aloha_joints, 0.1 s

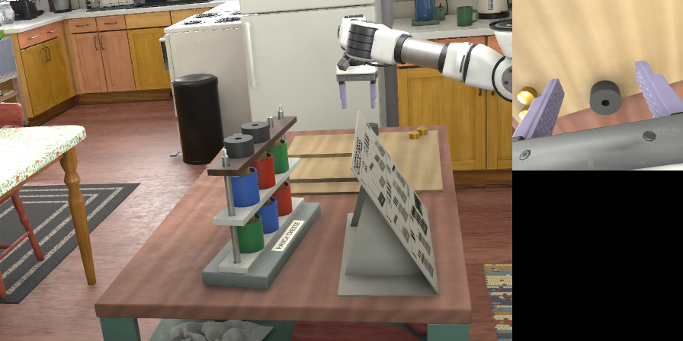R joints 18 102 98 70 76 87 12, 622 -498 989, 0 1 -100, 99 -14 0, 74. Torso joints 679. Base. Camera 457 1574 1501, 22 -92 -31, -98 -20 -10
[0.314, 1.773, 1.715, 1.218, 1.332, 1.517, 0.203, 0.67, 0.679, 0.000, 0.000, 0.000]

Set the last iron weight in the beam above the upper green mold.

[0.497, 1.717, 1.745, 0.990, 1.358, 1.509, 0.246, 0.67, 0.679, 0.000, 0.000, 0.000]
